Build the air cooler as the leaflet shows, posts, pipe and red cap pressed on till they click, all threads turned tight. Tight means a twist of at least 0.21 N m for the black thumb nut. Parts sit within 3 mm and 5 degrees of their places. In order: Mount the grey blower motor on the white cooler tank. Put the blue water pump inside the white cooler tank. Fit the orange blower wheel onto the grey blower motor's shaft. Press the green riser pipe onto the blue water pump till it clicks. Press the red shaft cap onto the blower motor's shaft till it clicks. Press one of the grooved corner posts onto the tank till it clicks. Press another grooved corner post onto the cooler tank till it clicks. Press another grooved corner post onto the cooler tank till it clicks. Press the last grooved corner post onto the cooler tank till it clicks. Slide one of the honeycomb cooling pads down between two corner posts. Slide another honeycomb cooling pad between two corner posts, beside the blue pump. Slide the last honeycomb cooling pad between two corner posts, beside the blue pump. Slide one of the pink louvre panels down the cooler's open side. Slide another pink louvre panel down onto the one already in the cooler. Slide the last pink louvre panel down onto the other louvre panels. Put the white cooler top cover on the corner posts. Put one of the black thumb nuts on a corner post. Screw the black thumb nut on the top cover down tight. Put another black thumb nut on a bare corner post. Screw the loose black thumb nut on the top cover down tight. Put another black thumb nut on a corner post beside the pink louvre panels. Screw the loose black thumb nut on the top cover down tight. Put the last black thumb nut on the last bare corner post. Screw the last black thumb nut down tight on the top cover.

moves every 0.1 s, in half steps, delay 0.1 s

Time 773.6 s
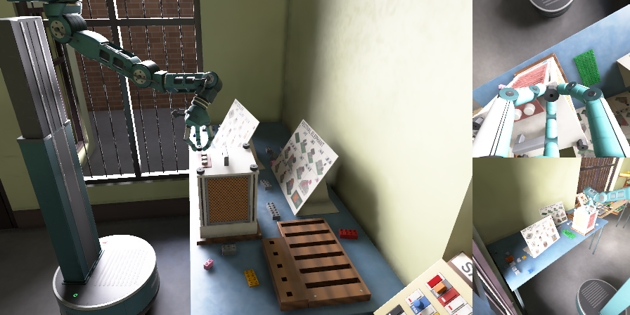C526 R465626530500600500575500566023t500480652i517510651m482510652e414564558

R500498500500486500500t500498500i501501500m499501500
R500500500500454500500t500498500i502501500m498501500
R500502500500420500500t500498500
R498502501500400500500
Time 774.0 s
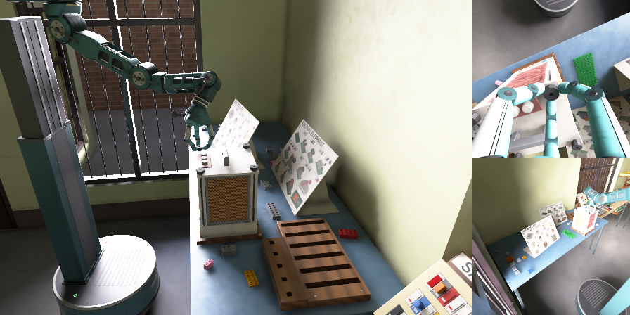C526 R465626529500600500559500581028t500478652i519511652m481511652e410572561

R498500501500396500500
R497500499500396500500t500498500
R497500499500396500500i501501500m499501500
R497500499499398498500
